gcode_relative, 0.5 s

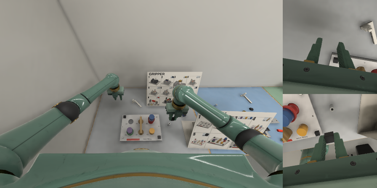R 329 -194 180, -18 0 -98, 2 -100 0, 19. L 518 184 118, 0 1 -100, -1 -100 -1, 35. Base. Head 0 53. Camera 97 0 738, 60 0 -80, 0 -100 0

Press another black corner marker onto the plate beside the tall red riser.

T1 G91 G1 X66.8 Y63.9 Z-75.2 A0.0 B0.0 C0.0 S9.3
